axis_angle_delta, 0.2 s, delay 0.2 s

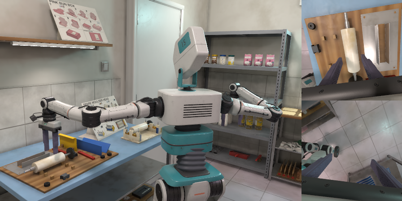R 220 -439 172, 0 0 -100, 0 -100 0, 128. L 186 733 111, 0 0 -100, 77 64 0, 62. Base. Camera -1148 631 635, 93 -32 -19, -32 -95 3

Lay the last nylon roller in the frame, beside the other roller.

left position: 0.0 0.0 -2.2; rotation: 0.78 0.54 0.30 0.2
base: 0.0 0.0 0.0
